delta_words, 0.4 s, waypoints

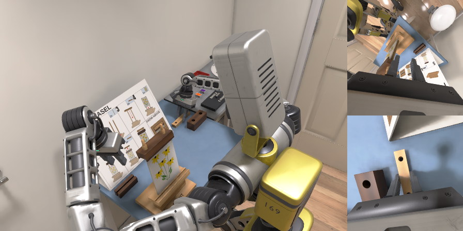R -9 904 1073, -21 94 -27, -80 0 60, 25. L -200 602 530, 23 95 22, -96 18 22, 30. Base. Camera 1722, -3 64 77, 100 5 0

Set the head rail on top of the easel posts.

R up 36 close 24 L right 0
